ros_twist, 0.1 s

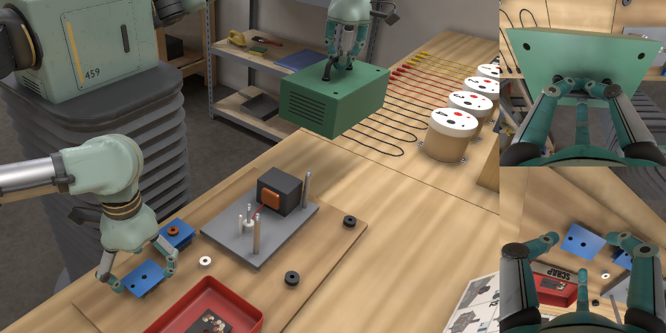R 433 -212 56, 0 5 -100, 0 100 5, 80, tips 0 -48 147, 41 24 147, -42 24 146. L 501 316 295, 0 0 -100, 50 -86 0, 0, tips 0 4 146, 5 -5 146, -5 -4 147. Base. Camera 869 -458 632, -50 63 -60, 77 63 2

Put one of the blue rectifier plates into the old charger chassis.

right_twist: {linear: {x: 0.004, y: 0.002, z: -0.083}, angular: {x: 0.00, y: 0.00, z: 0.00}}
right_gripper: {position: 0.081}
right_thumb: {thumb_x: 0.000, thumb_y: 0.000, thumb_z: 0.000}
right_index: {index_x: 0.000, index_y: 0.000, index_z: 0.000}
right_middle: {middle_x: 0.000, middle_y: 0.000, middle_z: 0.000}
left_twist: {linear: {x: 0.000, y: 0.000, z: 0.000}, angular: {x: 0.00, y: 0.00, z: 0.00}}
left_gripper: {position: 0.048}
left_thumb: {thumb_x: 0.000, thumb_y: 0.000, thumb_z: 0.000}
left_index: {index_x: 0.000, index_y: 0.000, index_z: 0.000}
left_middle: {middle_x: 0.000, middle_y: 0.000, middle_z: 0.000}
cmd_vel: {linear: {x: 0.000, y: 0.000}, angular: {z: 0.00}}
